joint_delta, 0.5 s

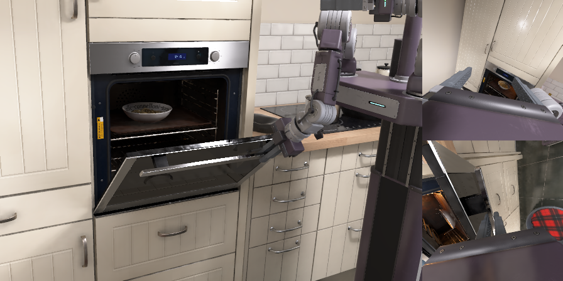R joints -41 69 94 -53 55 83, 401 -113 1014, 20 -69 -70, 0 71 -70, 11. L joints 38 3 125 84 91 57, 416 135 1491, 54 -84 -7, -83 -55 9, 110. Torso joints 889. Camera 1249 1030 1503, -48 -83 -30, -87 49 4

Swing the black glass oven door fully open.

R491525473504488504519 L500501499500501500500
